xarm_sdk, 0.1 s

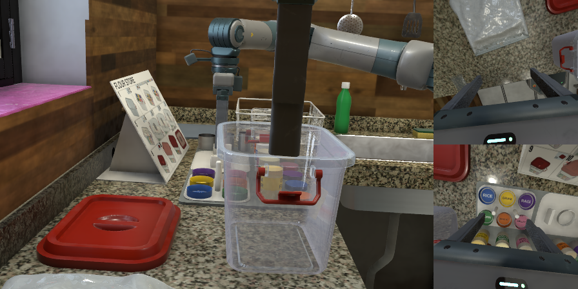R 631 -144 138, 0 0 -100, 10 -100 0, 108. L 480 556 310, 0 0 -100, 0 -100 0, 128. Base. Camera 485 1005 392, 13 -96 -23, -99 -14 4
right.set_servo_cartesian([630.8, -143.8, 137.8, 179.8, -0.2, 5.6])
right.set_gripper_position(717)
left.set_servo_cartesian([480.5, 555.9, 309.9, 179.9, 0.1, 0.0])
left.set_gripper_position(850)
base.move(0.0, 0.0, 0.0)

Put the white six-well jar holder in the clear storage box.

right.set_servo_cartesian([630.6, -143.9, 136.1, 179.8, -0.2, 5.6])
left.set_servo_cartesian([480.3, 555.8, 309.9, 179.9, 0.1, 0.1])
base.move(0.0, 0.2, 0.0)
